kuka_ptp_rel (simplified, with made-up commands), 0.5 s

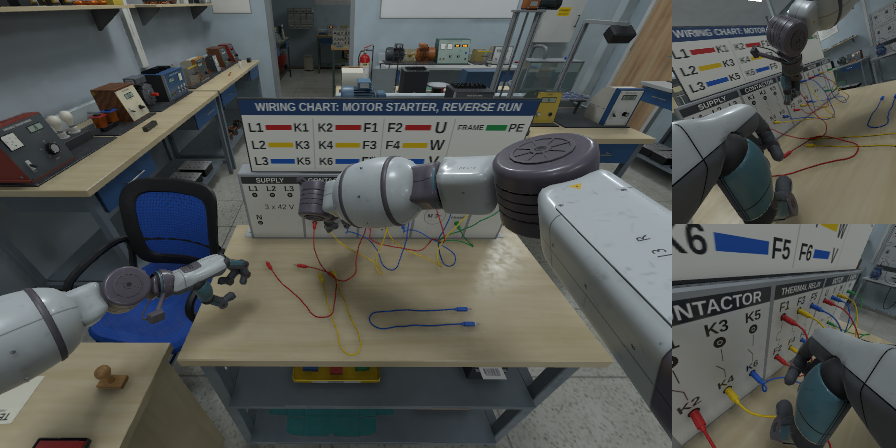R joints 104 13 -114 75 -129 79 -34, 881 -18 949, 35 13 -93, 43 -90 4, 12, tips 24 35 133, 26 81 135, 9 54 93. L joints 48 67 -55 105 112 -18 -36, 649 257 918, 19 -45 -87, -73 52 -43, 13, tips 24 -35 133, 26 -82 136, 9 -55 93. Torso joints 532. Base. Head 0 38. Camera 160 1 1521, 79 0 -62, 0 -100 0

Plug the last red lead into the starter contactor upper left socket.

R: PTP_REL {A1 -1.30, A2 1.53, A3 -3.45, A4 4.64, A5 -6.93, A6 -20.61, A7 -17.92}
R: GRIP(12.5)
L: PTP_REL {A1 -0.21, A2 0.00, A3 0.23, A4 -0.09, A5 0.32, A6 -0.08, A7 -0.36}
L: GRIP(12.9)
